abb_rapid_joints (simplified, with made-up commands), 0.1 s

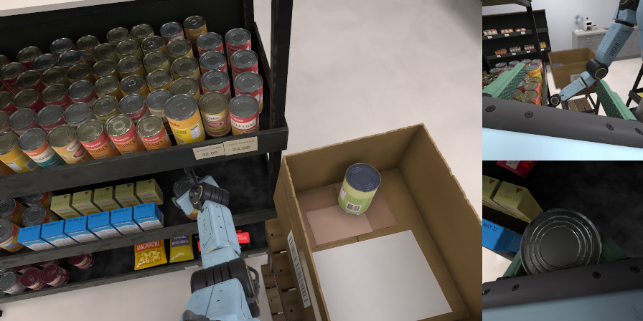R joints 19 1 -7 44 -136 30 -58, 516 -148 799, 56 37 -74, 55 -84 0, 83. L joints 26 36 -16 112 122 -74 107, 374 106 1318, -13 -99 -7, -94 15 -31, 110. Torso joints 517. Camera 48 -287 1675, 52 -3 -85, -17 -98 -6
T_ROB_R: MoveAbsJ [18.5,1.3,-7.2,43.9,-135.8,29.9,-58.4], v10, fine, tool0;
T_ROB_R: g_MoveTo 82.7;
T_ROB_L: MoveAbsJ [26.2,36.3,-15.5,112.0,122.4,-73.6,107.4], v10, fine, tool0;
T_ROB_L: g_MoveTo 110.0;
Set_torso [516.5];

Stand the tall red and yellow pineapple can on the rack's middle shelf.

T_ROB_R: MoveAbsJ [18.7,1.3,-7.2,43.5,-135.6,29.8,-58.6], v30, fine, tool0;
T_ROB_R: g_MoveTo 104.7;
